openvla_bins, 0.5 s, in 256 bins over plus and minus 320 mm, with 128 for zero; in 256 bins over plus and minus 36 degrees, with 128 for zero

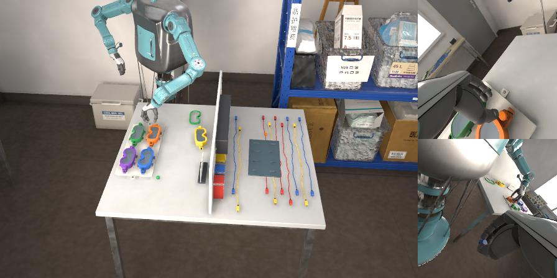R -596 -454 2917, -1 80 60, 59 49 -64, 12, tips 16 33 124, 21 60 126, 4 60 125. L -338 -112 2513, 7 81 58, 95 13 -29, 30, tips 15 -24 124, 21 -70 125, 4 -69 125. Base. Camera 1483, 1 -80 -60

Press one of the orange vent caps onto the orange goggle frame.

128 128 128 128 128 128 0 128 128 128 128 128 128 128 128 128 125 113 135 129 102 120 79 128 128 128 128 128 128 128 128 128 128 128 128
